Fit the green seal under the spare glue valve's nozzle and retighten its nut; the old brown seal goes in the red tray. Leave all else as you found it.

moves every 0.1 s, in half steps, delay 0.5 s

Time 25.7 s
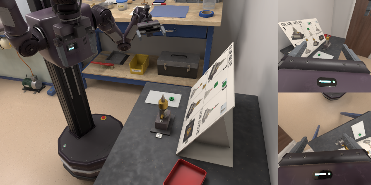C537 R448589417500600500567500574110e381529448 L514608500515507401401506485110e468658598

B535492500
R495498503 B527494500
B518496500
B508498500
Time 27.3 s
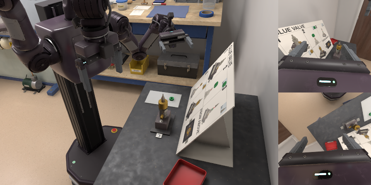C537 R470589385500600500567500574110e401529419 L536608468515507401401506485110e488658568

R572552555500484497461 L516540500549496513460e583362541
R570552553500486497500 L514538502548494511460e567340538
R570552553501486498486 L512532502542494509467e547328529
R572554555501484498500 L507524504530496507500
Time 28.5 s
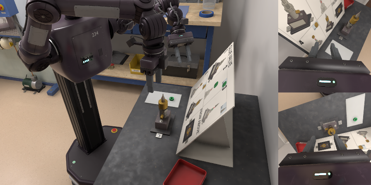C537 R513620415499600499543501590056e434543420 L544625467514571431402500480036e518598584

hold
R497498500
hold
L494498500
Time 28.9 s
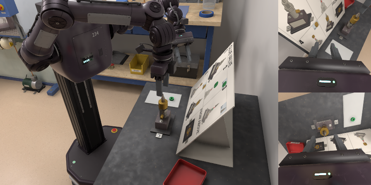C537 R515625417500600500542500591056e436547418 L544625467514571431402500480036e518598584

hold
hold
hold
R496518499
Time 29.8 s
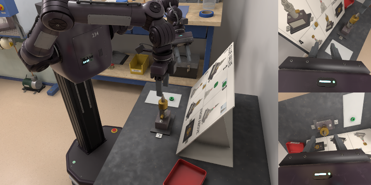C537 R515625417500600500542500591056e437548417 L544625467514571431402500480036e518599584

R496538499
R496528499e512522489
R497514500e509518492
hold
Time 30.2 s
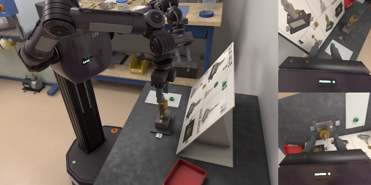C537 R515636416500600500542500591056e438552413 L543625467514571431402500480036e518598584

hold
R497498500498498499460
R497498500500498500460
R496498499500500500460
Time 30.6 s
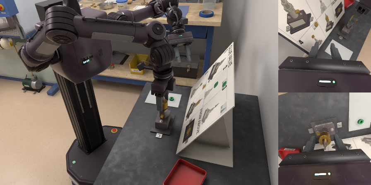C537 R515643416500600500542500591056e440556410 L543625467514571431402500480036e518598584

R496500499500500500460
R497500500500500500463
hold
hold
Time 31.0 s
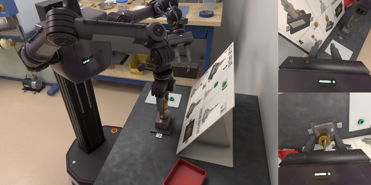C537 R515643416500600500541500591056e440556410 L543625467514571431402500480036e518598584

hold
hold
hold
R497500500500454500500
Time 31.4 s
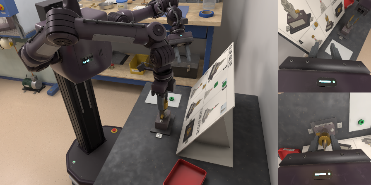C537 R515643416500600500541500591036e440556410 L543625467514571431402500480036e518598584

R497498500500408500500
R497498500500392500500e498478524
R497498500500390500500
R497498500500392500500
R496498502500392500500e501490517
R496498502500392500500e504498508
R496498502500392500500e505502504
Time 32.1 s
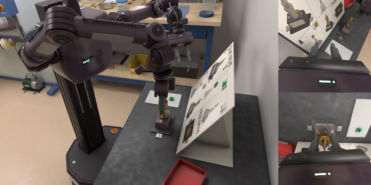C537 R515643416500600500499500600036e439553413 L543625467514571431402500480036e518598584

R496498502500392500500e506504502
R496498502500392500500e506506502
R496498502500392500500e505504504
R495498503500392500500e506504502
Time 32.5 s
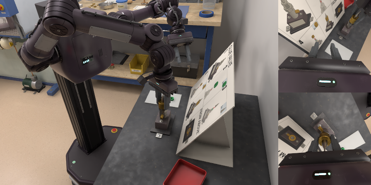C537 R515643416500600500426500567036e438550416 L543625467514571431402500480036e518598584

R495498503500392500500e507504501
R493498502500392500500e506502505
R493498502500392500500e506502505
R493498502500392500500e506504502
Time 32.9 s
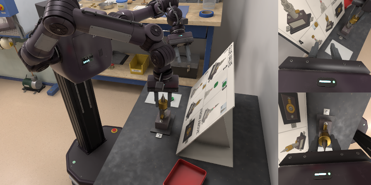C537 R515643416500600500402500481036e438550416 L543625467514571431402500480036e518599584

R493498502500392500500e506504502
R493498502500392500500e506504505
R493498502500392500500e505504504
R493498499500390500500e505502504
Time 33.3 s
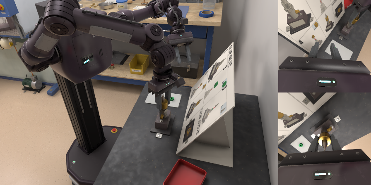C537 R515643416500600500439500421036e438550416 L544625467514571431402500480036e518599584

R493498499500392500500e506504502
R493498499500392500500e506506500
R493498499500392500500e506502502
R493498499500392500500e505502504
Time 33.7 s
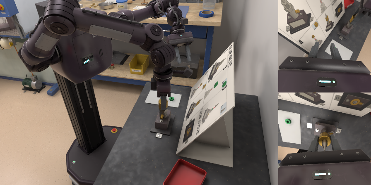C537 R515643416500600500517500401036e438549417 L543625467514571431402500480036e518599584

R493498499500392500500e505502504
R494498498500400500500
R496498499500440500500
R496498499500480500500
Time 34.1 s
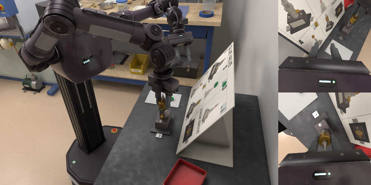C537 R515643416500600500589500455036e438549417 L543625467514571431402500480036e518598584

hold
hold
R496500499500500500510
R496500499500500500508
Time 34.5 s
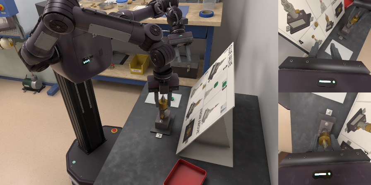C537 R515643417500600500598500518036e438548418 L543625467514571431402500480036e518598584

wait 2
R496498499
hold
R497498500498526499500
R497498500498570499500
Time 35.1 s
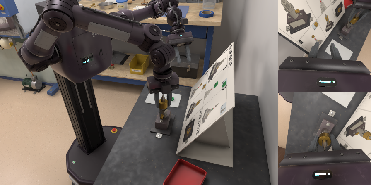C537 R515643417500600500597500522036e438548419 L543625467514571431402500480036e518598584

R497498500500600500500
R497500500500608500500
R497500500500610500500
R497498500500610500500
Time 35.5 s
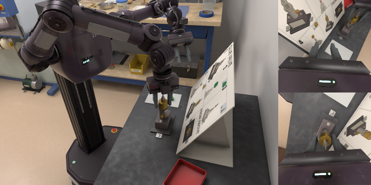C537 R515643416500600500598500520044e438548418 L543625467514571431402500480036e518598584

R497498500500610500500
R496500499500610500500
R494500500500610500500
R497498500498608499500e507514495
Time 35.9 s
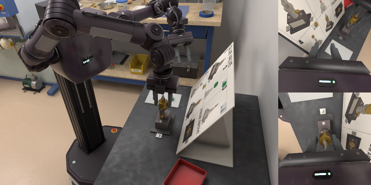C537 R515643416500600499580500440044e439553413 L543625467514571431402500480036e518598584

R497498500498608499500e505500504
R496498502500610500500e503498505
R496500502500610500500e505502504
R497500500500610500500e505504504
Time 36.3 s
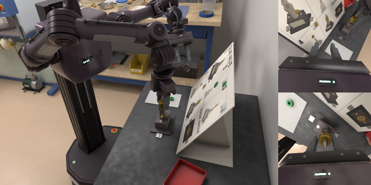C537 R515643416499600500508500400044e441559408 L543625467514571431402500480036e518598584

R497500500500610500500e503504503
R497498500500610500500e502500504
R497498500500610500500e502500504
R497498500498608499500e503504503
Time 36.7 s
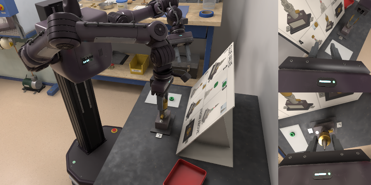C537 R515643416499600500440500420044e440559408 L543625467514571431402500480036e518599584

R496498499498610499500e504504501
R494500500500610500500e505500504
R496500502500610500500e505502504
R497498500500610500500e506506502
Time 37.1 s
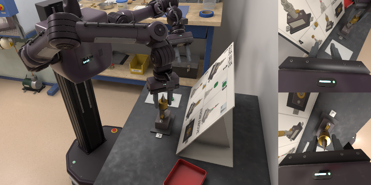C537 R515643417500600500400500491044e440558408 L543625467514571431402500480036e518598584

R497498500501610498500e504504501
R497500500501610498500e504504501
R497498500500610500500e506506502
R497498500500610500500e506502505
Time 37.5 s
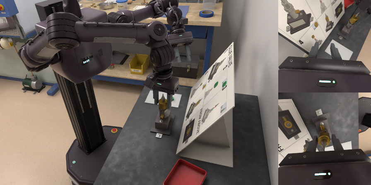C537 R515643417500600500427500568044e440558408 L543625467514571431402500480036e518598584

R497500500500584500500
R496500499500540500500
R496498499
hold
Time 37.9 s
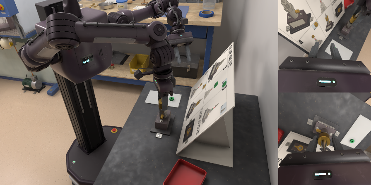C537 R515643417500600500502500600044e440559408 L543625467514571431402500480036e518598584

R497498500500500500460
R497498500500500500460
R497500500500500500460
hold
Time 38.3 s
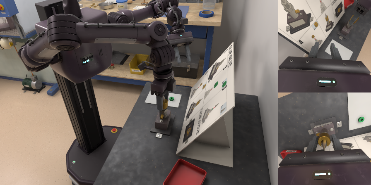C537 R515643416500600500549500587044e440560408 L543625467514571431402500480036e518598584

hold
R496498502501500498465
hold
hold
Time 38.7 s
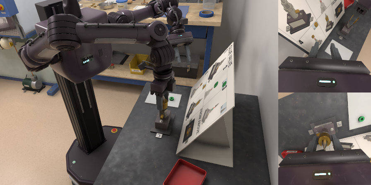C537 R515643417500600500549500587044e441560408 L543625467514571431402500480036e518598584

R496498502500474500500
R496498502500430500500e500484518
R496498502500400500500
R496498502500392500500
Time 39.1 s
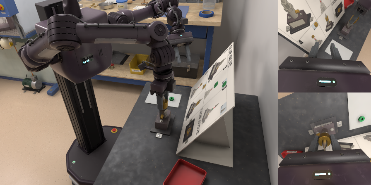C537 R515643416500600500549500587035e440560407 L543625467514571431402500480036e518598584

R497498503500390500500e498476524
R497498503500388500500
R497498503500388500500
R496498505500390500500
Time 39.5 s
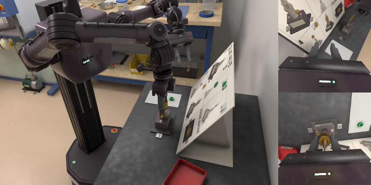C537 R515643416500600500506500600035e440556410 L543625467514571431402500480036e518599584

R496498505500390500500e501492517
R496498505500388500500e505500507
R496498505500388500500e506502505
R495498506502390501500e506502505
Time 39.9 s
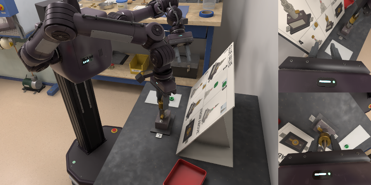C537 R515643416500600500438500578035e439551414 L543625467514571431402500480036e518599584

R493498505502390501500e506504502
R493498505502390501500e506504502
R495498503500388500500e506504505
R495498503500388500500e506504505
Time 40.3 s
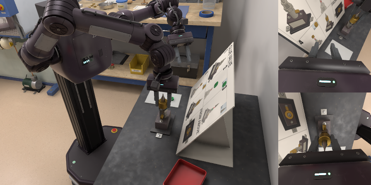C537 R515643416500600500400500496035e438549416 L543625467514571431402500480036e518599584

R495498503502390501500e506506502
R495498503500390500500e507506501
R493498502500390500500e506502505
R493498502499390502500e506502505
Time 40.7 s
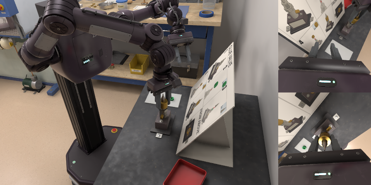C537 R515643416500600500436500423035e438549417 L543625467514571431402500480036e518599584

R493498502499390502500e506506502
R493498502500390500500e506504505
R493498502499388502500e505502507
R493498502499388502500e507504504
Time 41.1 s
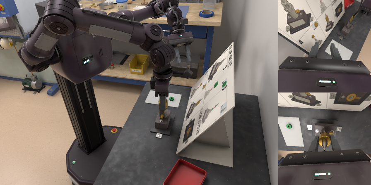C537 R515643416500600500504500400035e438549417 L543625467514571431402500480036e518599584

R493498502500390500500e506502502
R493498502500390500500
R494498500500416500500
R494498500500460500500
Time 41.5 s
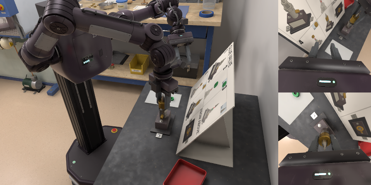C537 R515643416500600500577500436035e438549417 L543625467514571431402500480036e518599584

hold
hold
R494498500500500500510
R494498500500500500508
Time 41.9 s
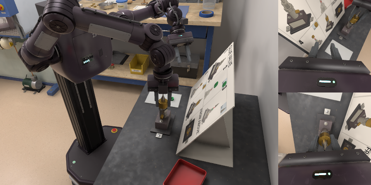C537 R515643416500600500599500512035e438547419 L543625467514571431402500480036e518599584

hold
hold
R497498500500508500500
R500500500500548500500
R499500502500588500500
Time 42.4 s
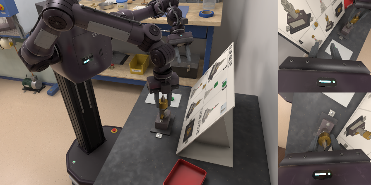C537 R515643416500600500598500522035e438547419 L543625467514571431402500480036e518598584

R497498500500606500500
R496498499500610500500
R496498499498610499500
R497498500498610499500
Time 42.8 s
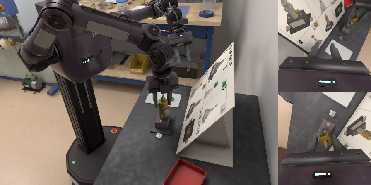C537 R515642417500600500599500515043e438548418 L543625467514571431402500480036e518598584

R497500500500610500500
R497500500500610500500
R496500499500608500500e509520492
R496498499500608500500e505512497
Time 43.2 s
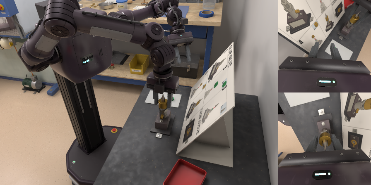C537 R515643417500600500580500439043e439553413 L543625467514571431402500480036e518598584

R497498500500610500500e506508500
R497498500500610500500e505502504
R497500500500610500500e503500505
R496500502500610500500e505504504
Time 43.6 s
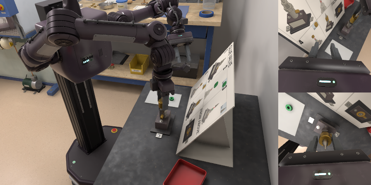C537 R515643417499600500508500400043e440558409 L543625467514571431402500480036e518598584

R497498500498610499500e504504501
R496498499498610499500e503500503
R496498499500610500500e505500504
R497500500500610500500e505504504
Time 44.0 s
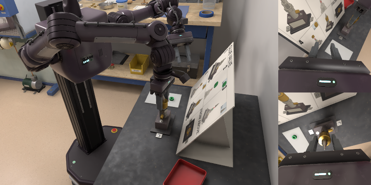C537 R515643417500600500425500434043e440558409 L543625467514571431402500480036e518598584

R497500500500610500500e505504504
R496500502500610500500e505502504
R497498500500610500500e503500505
R497498500500610500500e503504503
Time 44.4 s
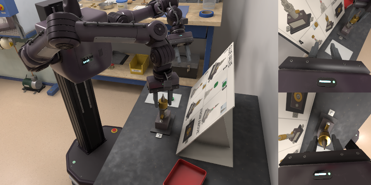C537 R515643417500600500400500501043e440558408 L543625467514571431402500480036e518598584

R497498500500610500500e503504503
R496498499500610500500e503502503
R496498499500610500500e503506500
R497498500500602500500e504506501
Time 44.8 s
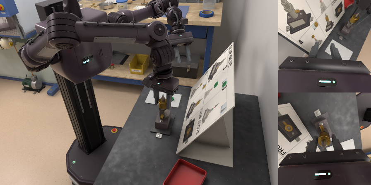C537 R515643417500600500442500582043e440558409 L543625467514571431402500480036e518598584

R497500500501564498500
hold
R497500500500502500500
R497498500500500500460
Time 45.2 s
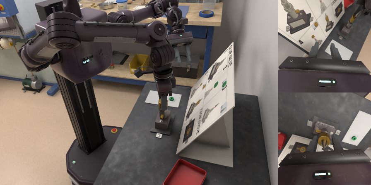C537 R515643417500600500512500599043e440559408 L543625467514571431402500480036e518598584

R497498500500500500460
R497498500498500499460
hold
R496498502500498500464
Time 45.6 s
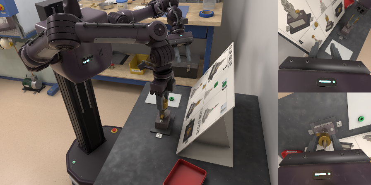C537 R515643416500600500549500587043e440559408 L543625467514571431402500480036e518598584

hold
R496498502500492500500
R496498502500454500500e501490514
R496498502500412500500
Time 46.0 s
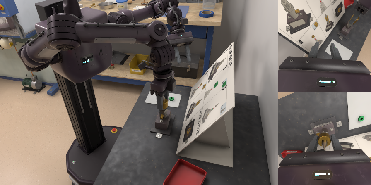C537 R515643416500600500549500587036e440559408 L543625467514571431402500480036e518598584

R496498502500394500500
R496498502500390500500e499476526
R496498502500390500500
R497498503500390500500
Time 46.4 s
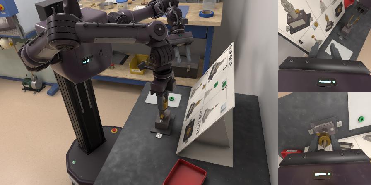C537 R515643416500600500542500591036e440558409 L543625467514571431402500480036e518599584

R497498503500390500500
R496498505500388500500
R496498505500388500500e505496512
R495498503500390500500e507504504
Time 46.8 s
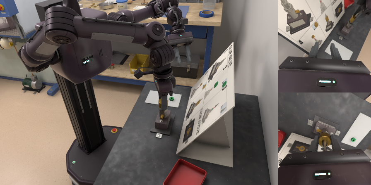C537 R515643416500600500465500594036e438553413 L543625467514571431402500480036e518599584

R495498503500390500500e506504502
R495498503500388500500e507504504
R493498505500390500500e509506502
R493498505500390500500e507504504
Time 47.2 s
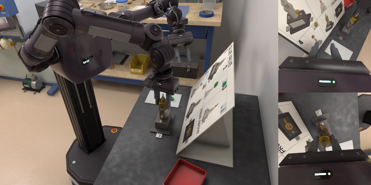C537 R515643416500600500404500527036e438549416 L543625467514571431402500480036e518599584

R493498505500388500500e506504505
R493498505500388500500e507506504
R492498504500390500500e506502505
R492498504500390500500e506502505
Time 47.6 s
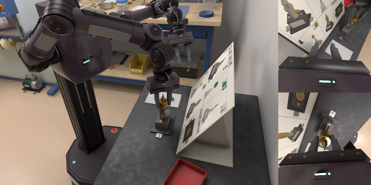C537 R515643416500600500410500456036e438549416 L544625467514571431402500480036e518599584

R493498502499390502500e507504504
R493498502500390500500e507506501
R493498502500390500500e505502504
R493498502500390500500e506502505
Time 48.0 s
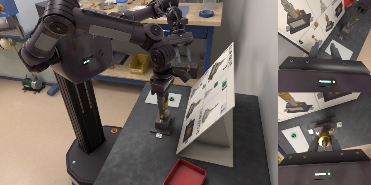C537 R515642416500600500473500404036e438549417 L544625467514571431402500480036e518599584

R493498502500390500500e506504502
R494498500500390500500e504506501
R494498500500390500500
R494498500500398500500
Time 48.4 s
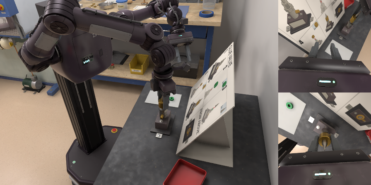C537 R515642416500600500553500415036e438549417 L543625467514571431402500480036e518599584

R494498500500436500500
R494498500500478500500
hold
R494498500500500500500
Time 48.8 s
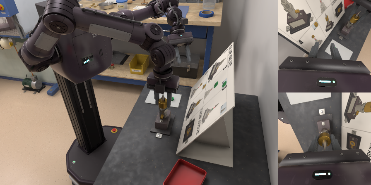C537 R515642417500600500599500483036e438548418 L543625467514571431402500480036e518599584

R494498500500500500510
R494498500500500500507
hold
R494498500500502500500
